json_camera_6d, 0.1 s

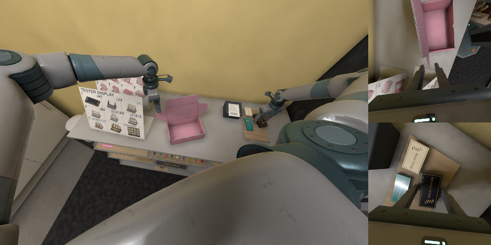R 564 -15 910, 1 54 84, 99 -14 8, 79. L -148 -84 707, 0 54 84, 22 82 -53, 34. Base. Head -26 57. Camera 1655, 0 -54 -84
{"right": {"position": [0.564, -0.015, 0.910], "rotation": [-0.165, -0.832, 0.530, 0.986, -0.142, 0.083], "gripper": 0.079}, "left": {"position": [-0.148, -0.084, 0.707], "rotation": [0.975, -0.186, 0.117, 0.220, 0.822, -0.525], "gripper": 0.034}, "base": [0.000, 0.000, 0.000], "head": [-0.451, 1.001]}

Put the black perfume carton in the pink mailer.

{"right": {"position": [0.564, -0.015, 0.910], "rotation": [-0.165, -0.832, 0.531, 0.986, -0.143, 0.082], "gripper": 0.079}, "left": {"position": [-0.148, -0.084, 0.707], "rotation": [0.975, -0.186, 0.117, 0.220, 0.822, -0.526], "gripper": 0.034}, "base": [0.000, 0.000, 0.000], "head": [-0.451, 1.001]}
